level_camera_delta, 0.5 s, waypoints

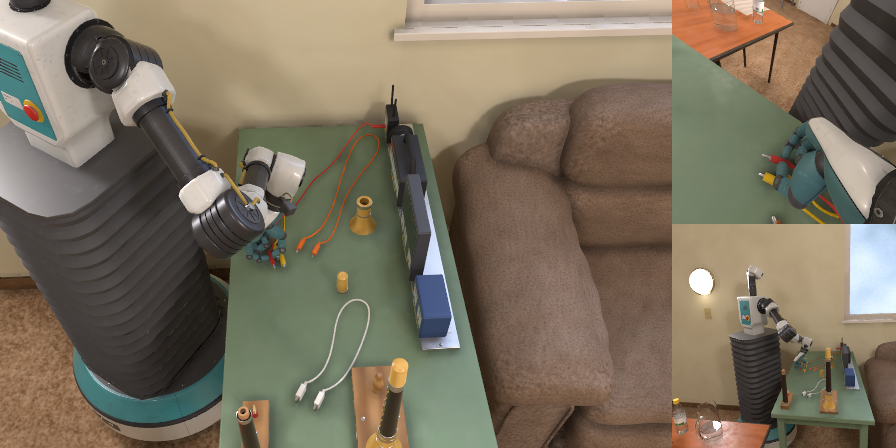R -138 1146 868, 27 93 -24, -95 21 -25, 0, tips 18 34 107, 19 55 108, 7 44 63, -10 41 57, -22 41 52. Base. Camera 1922, 1 76 65, 100 -1 0

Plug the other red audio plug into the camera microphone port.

R515443533489547475499t501506497i501496498m500500500r500500500l500501499 B500500500
